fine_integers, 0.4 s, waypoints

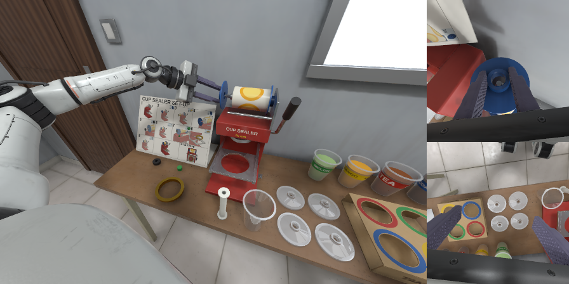R 405 -174 436, 0 0 -100, 0 100 0, 128. L 630 355 326, 77 -48 -42, 55 17 82, 39. Base. Head 34 37. Camera 142 49 521, 66 45 -60, 56 -83 0
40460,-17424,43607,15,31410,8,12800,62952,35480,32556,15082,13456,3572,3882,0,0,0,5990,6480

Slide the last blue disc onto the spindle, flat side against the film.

40470,-17440,43600,14,31410,10,12800,63625,33004,32570,15194,13425,3669,2971,-26,-8,2,5988,6480
